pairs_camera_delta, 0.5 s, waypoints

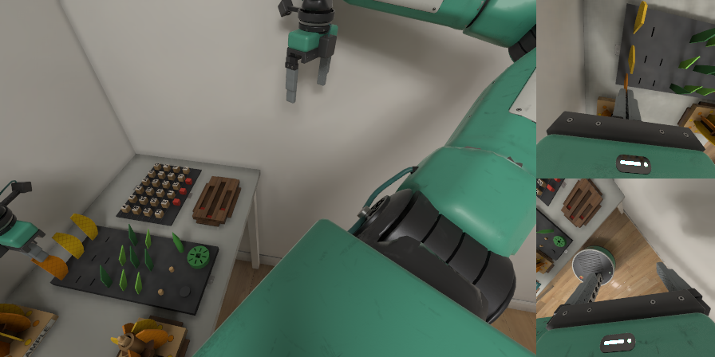R 91 -212 562, 0 70 71, 67 -52 52, 110. L -542 183 570, 1 70 71, 98 13 -13, 2. Base. Camera 654, 0 -70 -71

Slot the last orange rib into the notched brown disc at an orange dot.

R: position x=+0 y=+0 z=+0 rotation rx=+0.1 ry=+0.0 rz=+0.0 | L: position x=+4 y=-22 z=-29 rotation rx=+0.0 ry=-1.4 rz=-1.4 grip=-2 | base forward=+0 left=+0 turn_left=+0.0
